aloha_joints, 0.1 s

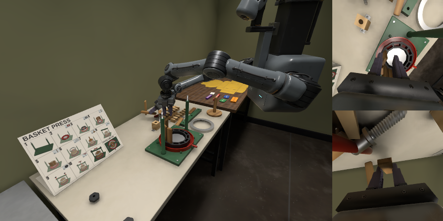R joints 67 42 -83 76 -28 -34 110, 735 -289 73, 75 -3 -66, 14 98 11, 29. L joints 110 -5 -125 59 -60 41 -122, 582 -32 189, -5 -13 -99, -98 21 2, 30. Torso joints 349. Base. Camera 516 904 664, 7 -90 -44, -100 -7 -2
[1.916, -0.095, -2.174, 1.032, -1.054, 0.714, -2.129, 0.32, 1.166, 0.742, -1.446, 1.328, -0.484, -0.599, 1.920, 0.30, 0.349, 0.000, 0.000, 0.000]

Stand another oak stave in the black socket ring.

[1.895, -0.075, -2.109, 1.015, -1.087, 0.727, -2.006, 0.32, 1.137, 0.866, -1.463, 1.483, -0.362, -0.487, 1.820, 0.00, 0.349, 0.000, 0.000, 0.000]
